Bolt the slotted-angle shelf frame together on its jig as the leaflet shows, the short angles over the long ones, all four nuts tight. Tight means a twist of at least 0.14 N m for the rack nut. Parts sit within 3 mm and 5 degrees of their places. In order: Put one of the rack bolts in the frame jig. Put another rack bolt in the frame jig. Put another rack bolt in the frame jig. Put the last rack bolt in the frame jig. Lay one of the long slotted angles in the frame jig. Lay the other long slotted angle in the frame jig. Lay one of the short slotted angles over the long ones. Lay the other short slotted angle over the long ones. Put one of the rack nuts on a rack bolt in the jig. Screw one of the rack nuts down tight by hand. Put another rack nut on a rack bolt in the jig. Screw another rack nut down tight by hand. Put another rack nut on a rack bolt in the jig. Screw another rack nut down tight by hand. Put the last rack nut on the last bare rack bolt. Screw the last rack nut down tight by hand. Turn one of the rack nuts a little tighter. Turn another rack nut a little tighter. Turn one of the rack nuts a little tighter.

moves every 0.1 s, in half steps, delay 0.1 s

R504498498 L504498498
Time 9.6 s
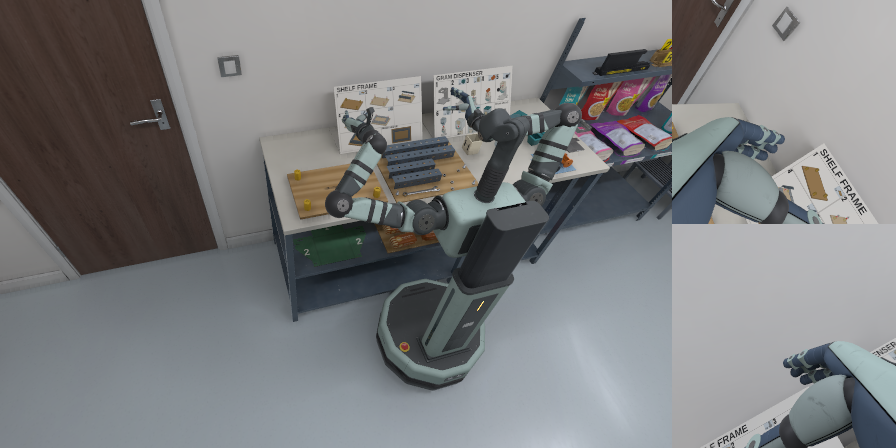C550 R619719589410504544541472587081t513490603i518589604m503590605r489590602e708704542 L532726572533505594589466471081t513510603i518411604m503411605r489410602e513741471

E490498
R502500497 E465493
E432485
L501498498 E402479
E386476
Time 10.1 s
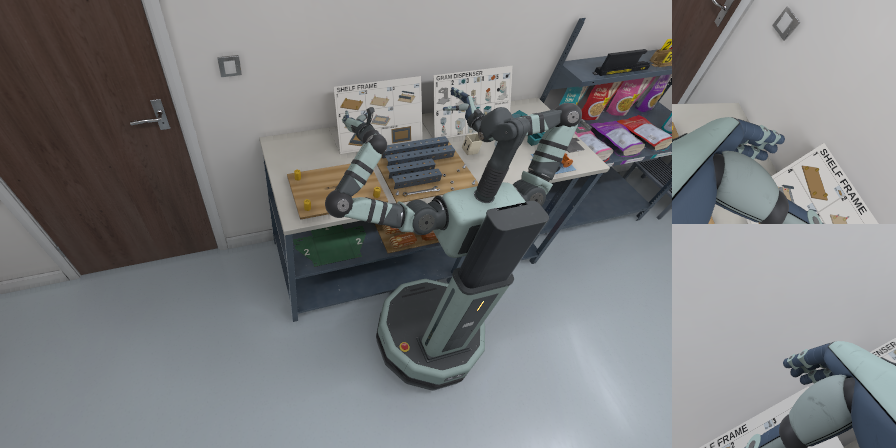C550 R619719589410504544541472587081t513490603i518589604m503590605r489590602e708703542 L532726572533505594589466471081t513510603i518411604m503411605r489410602e513741471

R503498499 E389477
E411481
E446488
hold
hold
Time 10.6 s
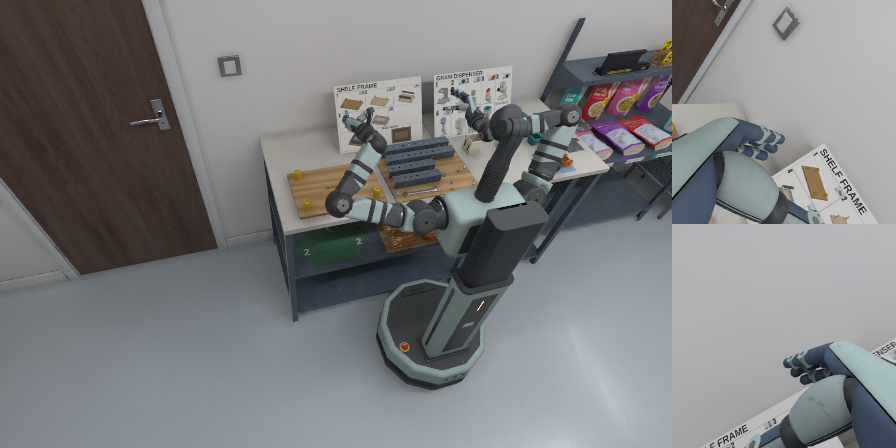C550 R619719589410504544541472587081t513490603i518589604m503590605r489590602e708704542 L532726572533505594589466471081t513510603i518411604m503411605r489410602e513741471

hold
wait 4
Ri499500500m500493500r500498500
Ri497500500m500474495r500479500
Ri496500500m501455478r501453487
Ri496500500m502456461r502449465
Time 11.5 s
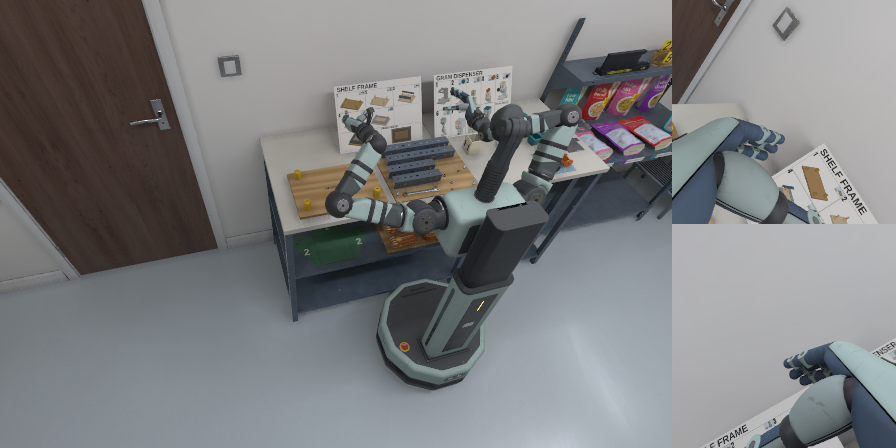C550 R619719589410504544541472587079t513490603i516589604m503573603r489578603e709704542 L532726572533505594589466471081t513510603i518411604m503411605r489410602e513741471

Rm501473463r502465454
Rr501489467
Rr501498485
Rm500499497r500500495
R506502498500500498500t500502501i500498501 L500498496
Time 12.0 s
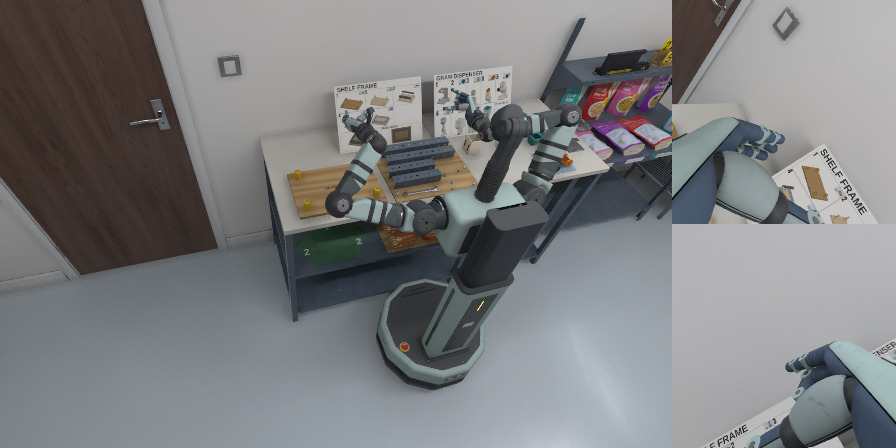C550 R619719589410504544541472587060t513489603i513588604m505537563r492534558e708704542 L532726572533505594589466471081t513510603i518411604m503411605r489410602e513741471

R514506500498498490500t500505501i500494501 L490498490500496500500
R526512501493494478500t500508501i500491501 L477498481500490500500
R540520503491492464500t500511501i500490500 L463498471500486500500
R550526505489488454500t500510501i500490500 L453498463500484500500
R552528502488486446500i500490500 L449498459500482500500
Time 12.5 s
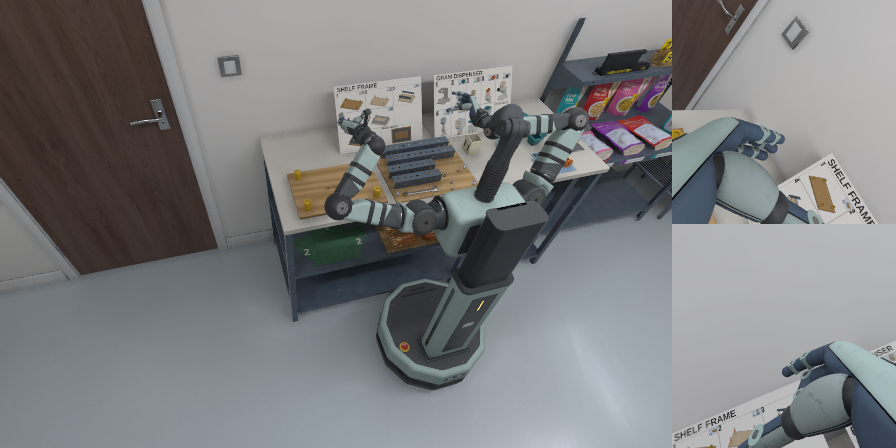C550 R625724590412524540532469590045t513499606i513577605m505536562r491534555e725713542 L525726568525505597591466478081t513510603i518411604m503411605r489410602e512745468

R554530504488484442500t500505499i500489500e560546492 L449500459500482500500
R554532504486486442500t500507499i500489500e538538501 L459498467500486502500
R554534506484486442500t500508500i500489500e520524501 L471500477500490500500
R552534506486486444500t500509500i500489500 L486500486500494500500
R552534506486486442500t500509500i500495500
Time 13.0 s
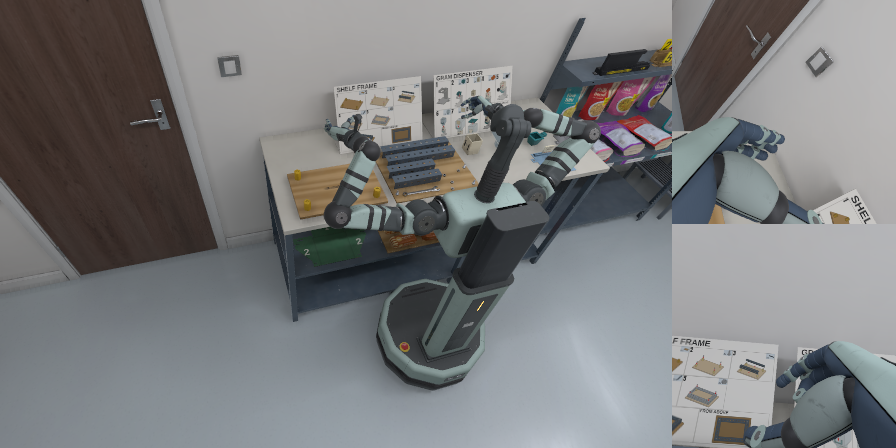C550 R638733591429566525506471595029t513508605i513562606m505536562r491534555e734720541 L514726560514505599593466489081t513510603i518411604m503411605r489410602e511748465

R552534506486486442500t500510500i500495500
R550538507486486442500t500510500
R550552507486486442500t500503499i500494499
R548568505488488444500t501513496i502485495m500500498r500500498
R540590505491490454500t500503500i499500500m500500501r501500500
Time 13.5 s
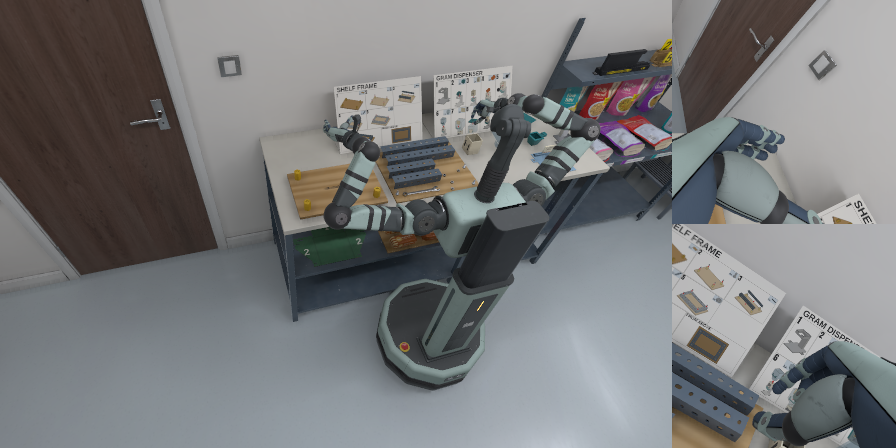C550 R655747593476597506480489597011t513521605i513553605m505536562r491534555e729715541 L513726560513505599594466490081t513510603i518411604m503411605r489410602e511749465

R532606503491492464500t500507499i500497499m501500500r501500500e490502516
R522612501493494476500t501510497i501493497m500500498r500500498
R512604498498496488500t499498501i499505501m500500501r500500501
R506584498m500500501
R502556498r500500502
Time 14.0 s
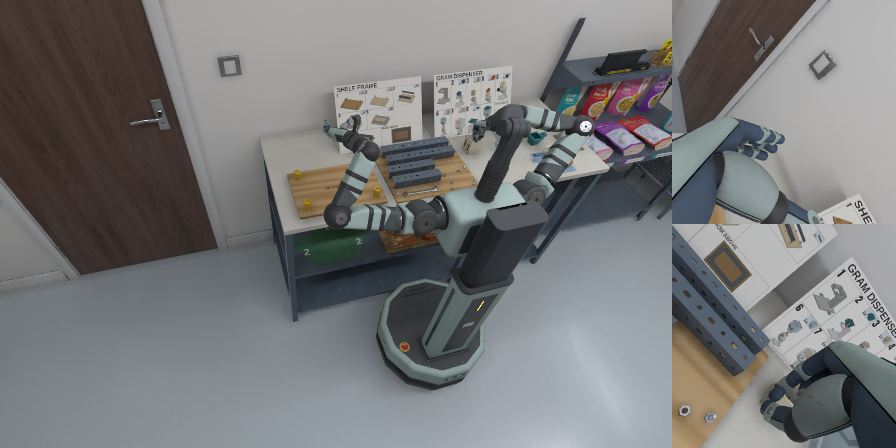C550 R661772593500600500473500596000t514532602i514544602m505536561r492534554e728718545 L513726560513505599594466490081t513510603i518411604m503411605r489410602e511748465

R502528498
hold
L502498498
R500498498
hold
hold
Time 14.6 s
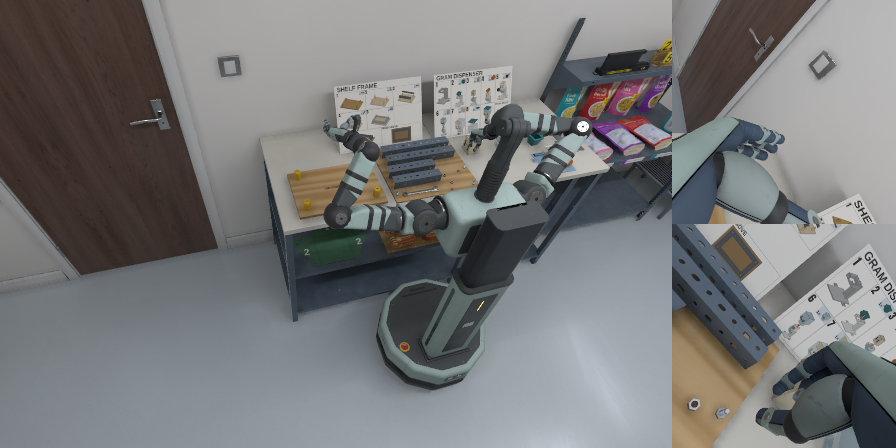C550 R661780593499600500473500596009t512524605i513554605m505536562r492534556e729721547 L513726560513505599594466490081t513510603i518411604m503411605r489410602e511748465

R502498498
L504496496
hold
hold
hold
R502514506
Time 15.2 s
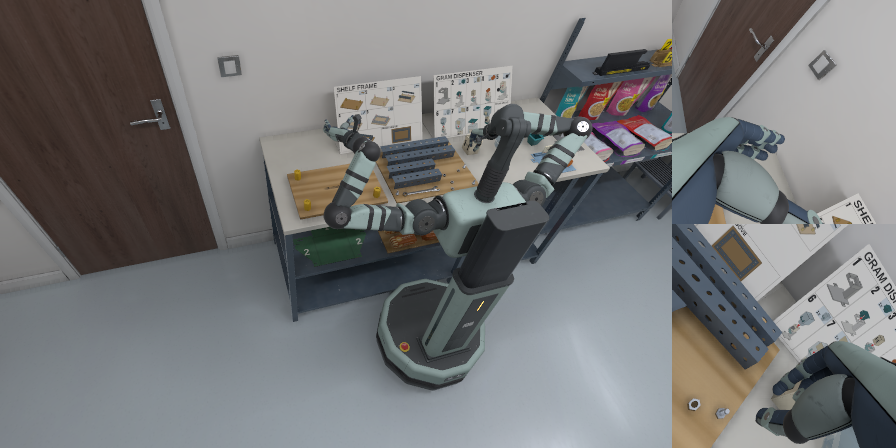C550 R661780593499600500473500596009t512524605i513554605m505536562r492534556e729721547 L514726560513505599594466490081t513510603i518411604m503411605r489410602e511748465

R504528512502500500500
R504538514
R502544512502500502500
R502554506
R502562500
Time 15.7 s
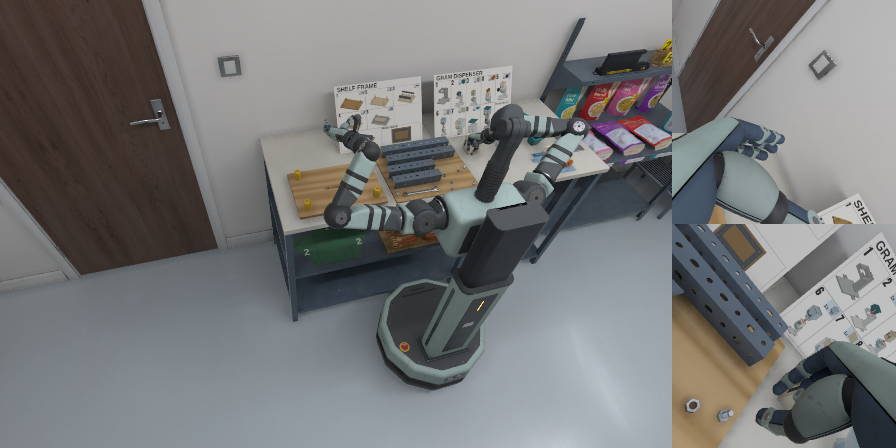C550 R661789597499600501473499596009t512524605i513554605m505536562r492534556e729724550 L514726560513505599594466490081t513510603i518411604m503411605r489410602e511748465

R502572498
R502574498e495536528
R502560498e495532524
R502544498e496522516
R502522498e494514510
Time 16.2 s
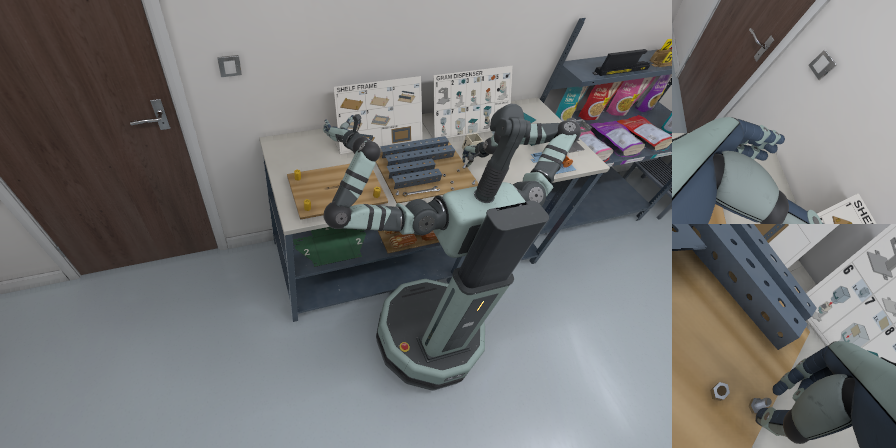C550 R662807597499600501474499596009t512524605i513554605m505536562r492534556e728732557 L514726560513505599594466490081t513510603i518411604m503411605r489410602e511748465

hold
hold
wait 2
R500498500
hold
hold
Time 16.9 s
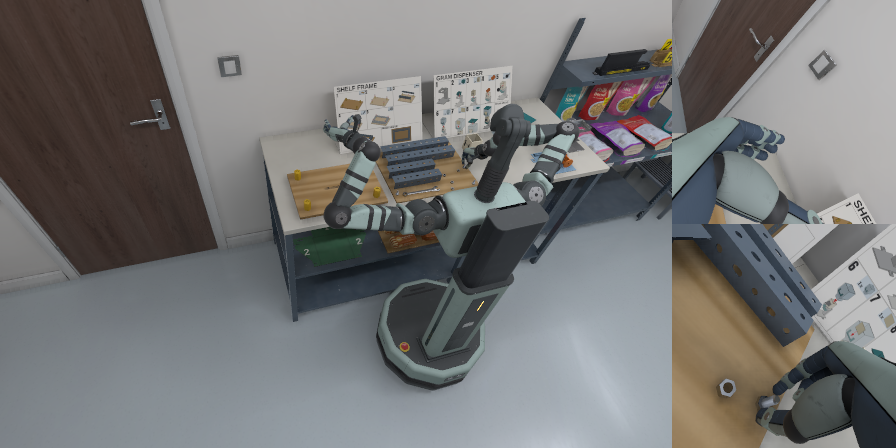C550 R661808597499600501474498596009t512524605i513554605m505536562r492534556e728733558 L514726560513505599594466490081t513510603i518411604m503411605r489410602e511748465

hold
Rt500506500i500496500
Rt500507500i500495500
Rt500507500
Rt500506500i501494500
Rt500506500i500495500
Rt500503500
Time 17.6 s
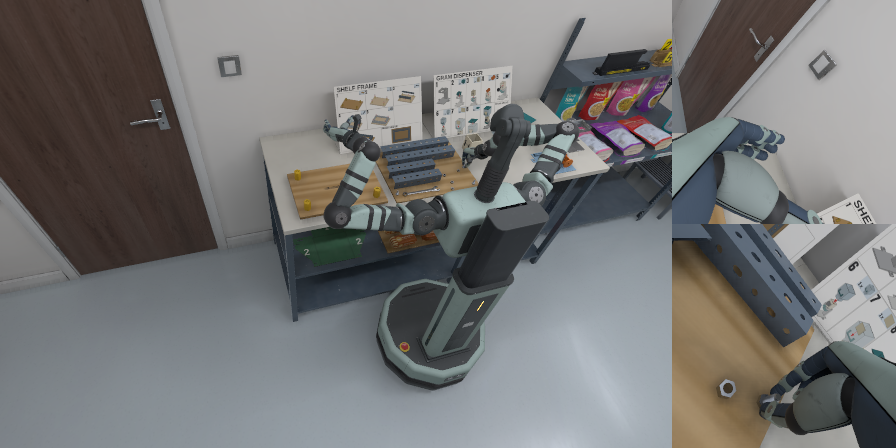C550 R661808597499600501473498596000t512531605i513550606m505536562r492534556e728733558 L514726560513505599594466490081t513510603i518411604m503411605r489410602e511748465

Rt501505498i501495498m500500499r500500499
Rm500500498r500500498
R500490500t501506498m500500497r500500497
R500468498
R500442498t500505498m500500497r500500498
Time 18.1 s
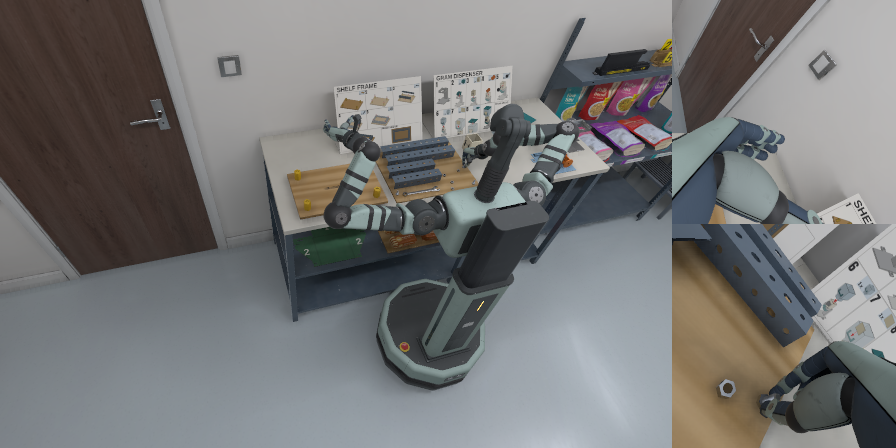C550 R661807597499600501473499596000t513532605i513548606m505537560r492534553e728732557 L514726560513505599594466490081t513510603i518411604m503411605r489410602e511748465

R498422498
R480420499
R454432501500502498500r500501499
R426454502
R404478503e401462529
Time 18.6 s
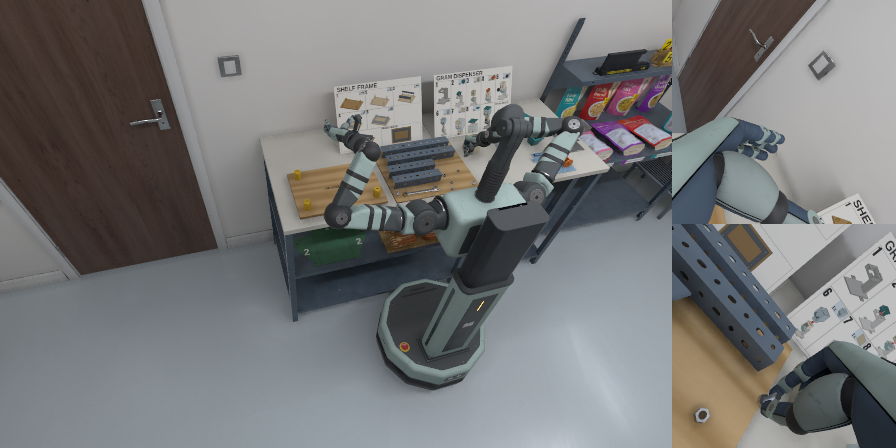C550 R657790597499600501474498597000t512532604i513548606m506537558r492534552e724722554 L514726559513505599594466490081t513510603i518411604m503411605r489410602e511748465

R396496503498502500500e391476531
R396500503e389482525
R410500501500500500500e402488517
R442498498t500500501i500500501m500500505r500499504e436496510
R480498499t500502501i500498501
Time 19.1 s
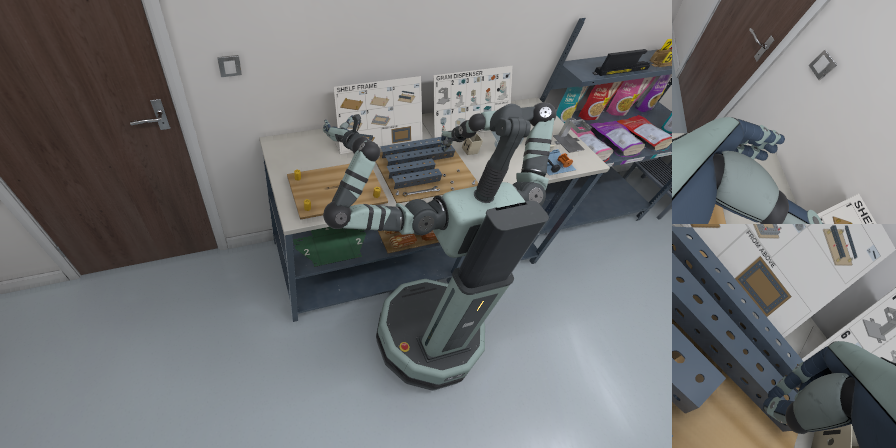C550 R630788598500600500475500597000t512535603i514545605m506536558r492535551e696715560 L513726560512505599593466490081t513510603i518411604m503411605r489410602e512748465

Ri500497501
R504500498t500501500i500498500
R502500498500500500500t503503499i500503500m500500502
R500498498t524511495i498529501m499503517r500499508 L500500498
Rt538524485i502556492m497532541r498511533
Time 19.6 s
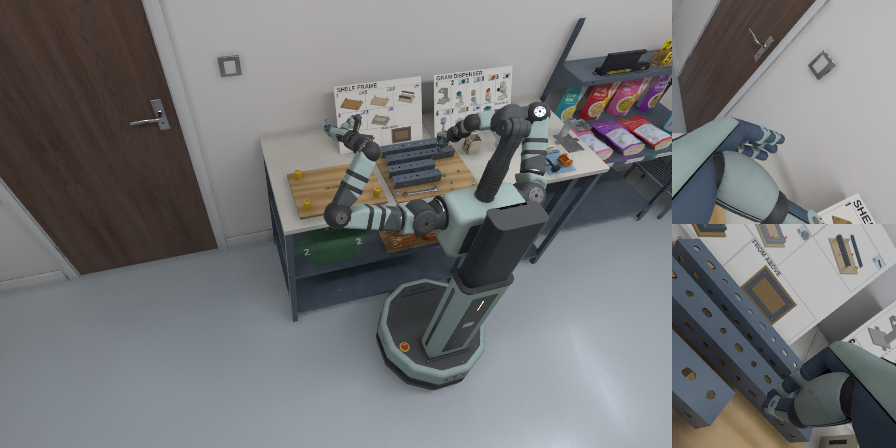C550 R627787598500600500475500597000t512535605i514545606m506536563r492534555e693715560 L514726560513505599594466490081t513510603i518411604m503411605r489410602e512748465

Rt538535472i504569477m498577532r495550545
Rt518540464i507553474m499585509r493585520
Rt500532470i508528480r495576498
Rt496517483i506511490
Rt494507495i504500500m501503497r500511492
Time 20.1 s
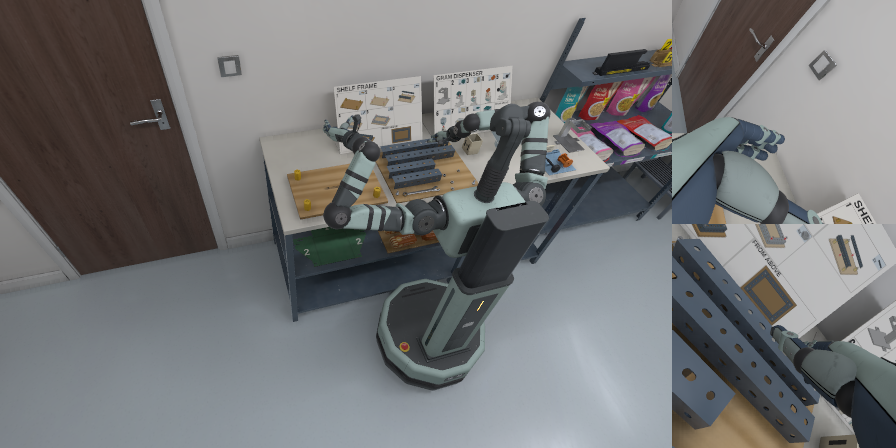C550 R627787598500600500475500597026t555578570i519615588m503618595r485606594e693715560 L513726560513505599594466490081t513510603i518411604m503411605r489410602e512748465

Rt495497505i503496504m500471514r501489507
Rt491490512i502487510m501426505r504446514
Rt484485514i502480513m501415469r506417487
Rt482486509i502485509m501441451r505429459
Rt485490504i501490505m500478459r503463453
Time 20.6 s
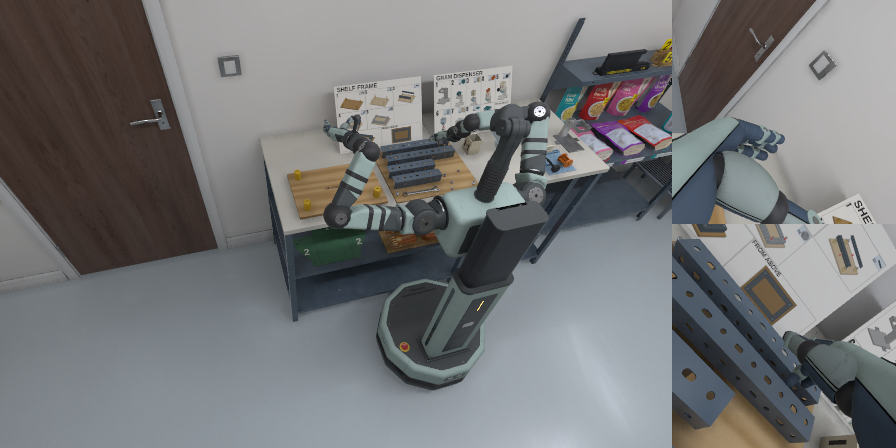C550 R627787598500600500475500597000t539574577i524601598m504541585r490549593e693715560 L513726560513505599593466490081t513510603i518411604m503411605r489410602e511748465

Rt492497500i500493503r501493472
Rt498497501m500500494
Rt500498500m500501496r500500495
R506500496496504506500r500501496
R510498494490510512500
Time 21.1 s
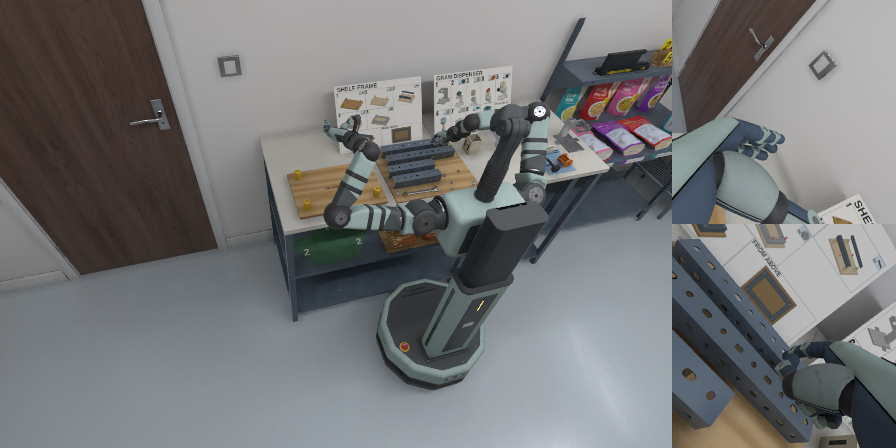C550 R627787598500600500475500597000t528567579i524592602m504534555r492531553e693715560 L513726560513505599593466490081t513510603i518411604m503411605r489410602e511748465

R516498490485516522500r500501498
R520500487479520529500
R522500485475522533500
R520498485475524533500
R520498483475524533500
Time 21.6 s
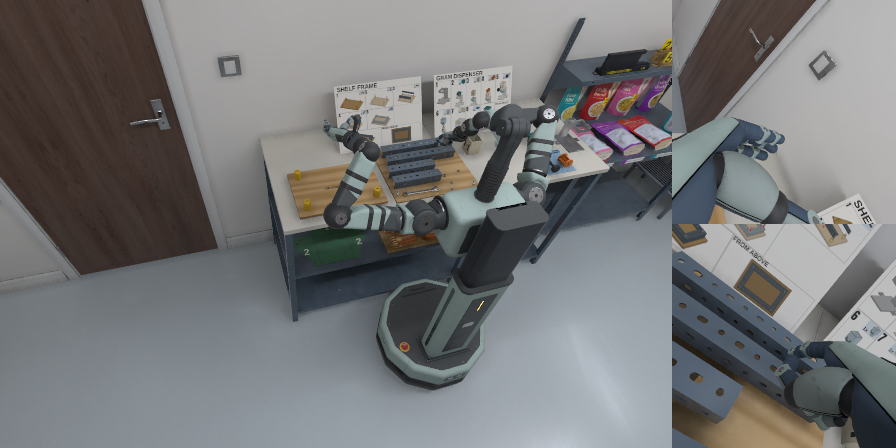C550 R630787595478597486488511599000t528566579i524592602m504534554r492532549e705719561 L514726560513505599594466490081t513510603i518411604m503411605r489410602e511748465

R522500483475524533500
R522500483477524533500
R522502483477524533500
R520502483475524533500
R520502483475524533500
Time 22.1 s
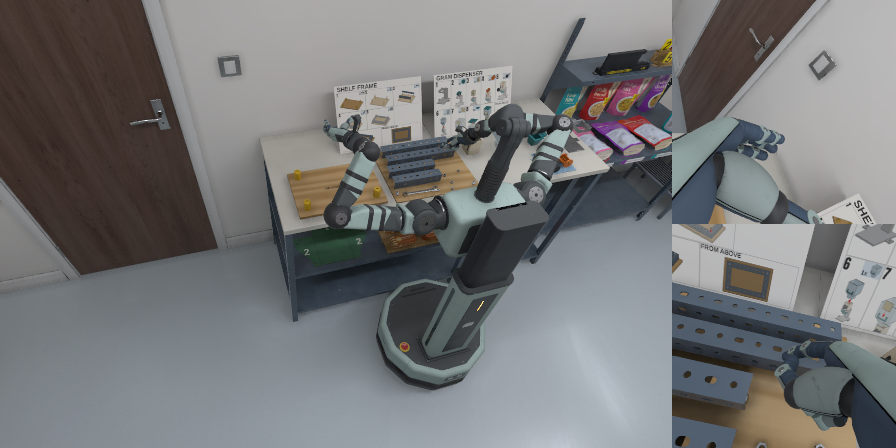C550 R634787591446581475504532595000t528566579i524592602m504534554r492532549e722728559 L513726560513505599593466490081t513510603i518411604m503411605r489410602e511748465

R519504481475524533500
R517508481477524533500
R507526482479520529500
R493550482483516523500e520552503
R486558484490510514500
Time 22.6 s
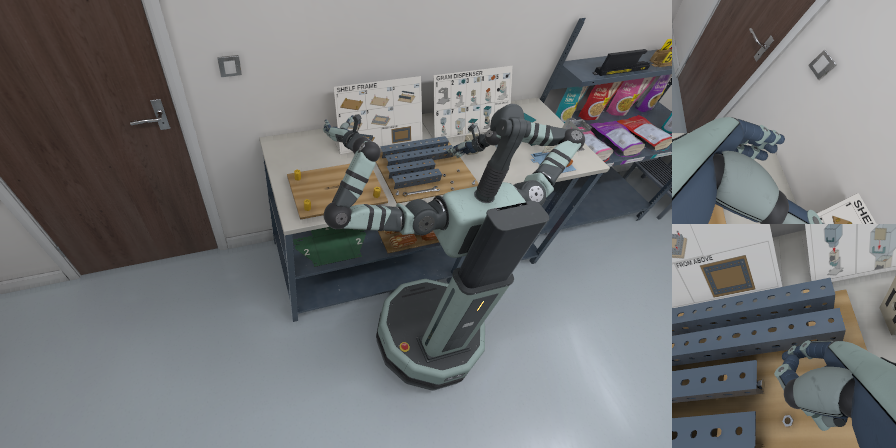C550 R637789586420555474510554583000t528566579i524592602m504534554r492532549e736740555 L514726560513505599594466490081t513510603i518411604m503411605r489410602e511748465

R484548490
R490528494
hold
hold
hold
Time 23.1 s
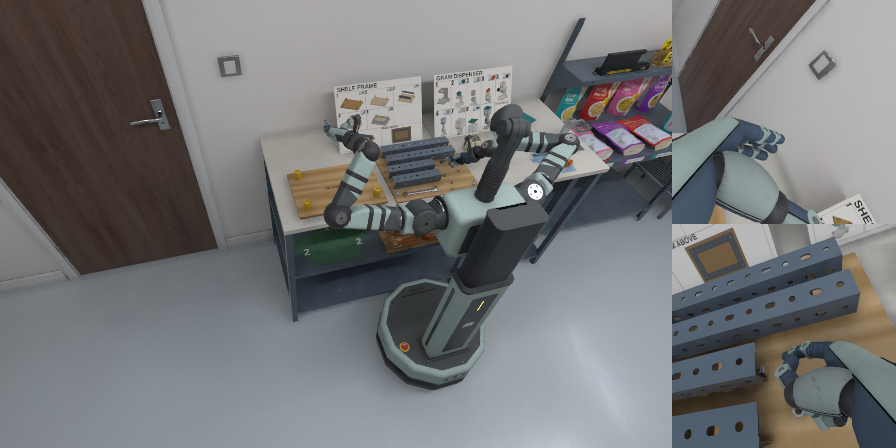C550 R633799584416548476510558580000t528566579i524592602m504534554r492532549e735746557 L513726560513505599594466490081t513510603i518411604m503411605r489410602e511748465

Rt499499501
Rt499497504
hold
Rt500497504
Rt500497504
Rt500496504
Rt499496504
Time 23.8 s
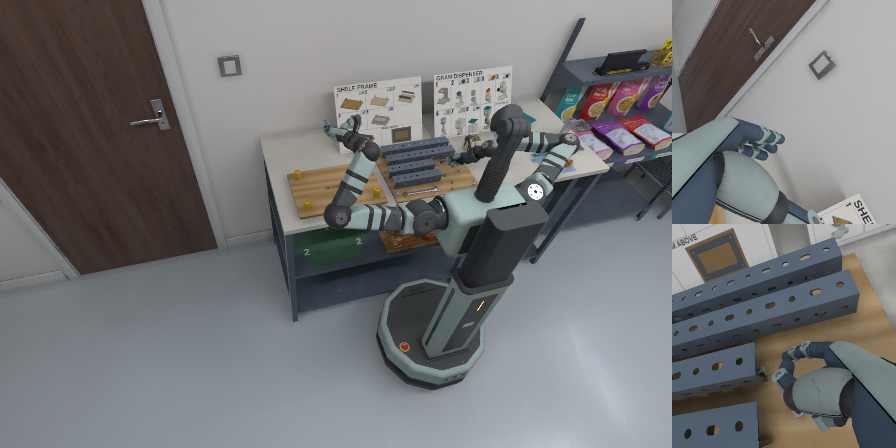C550 R633799584416548476510558581000t527561585i524592602m504534554r492532549e735746557 L514726560513505599594466490081t513510603i518411604m503411605r489410602e511748465

Rt499496504
Rt499496504
Rt499496504
Rt500496504
Rt500496503
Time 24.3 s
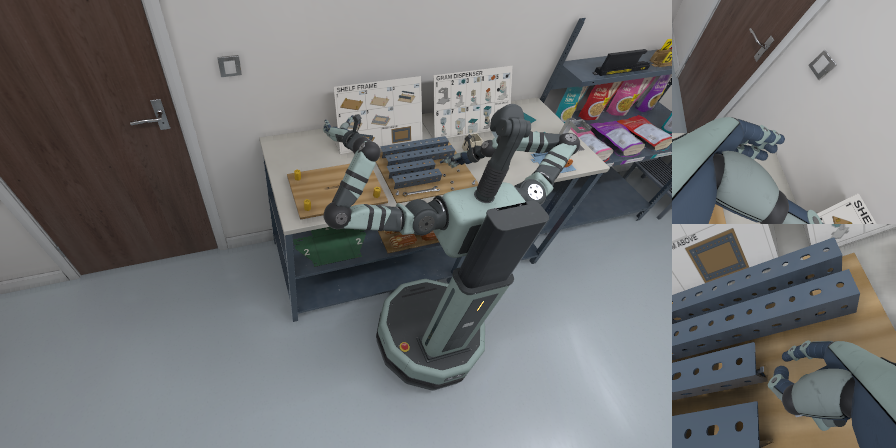C550 R633799584416548476510558581000t526556590i524592602m504534554r492532549e735746557 L514726560513505599594466490081t513510603i518411604m503411605r489410602e511748465

R498500498t500496503
R488500494t499496503
R478500491t499496503
R474502489t499496503
R472504489t499495503
R478506491t499495503
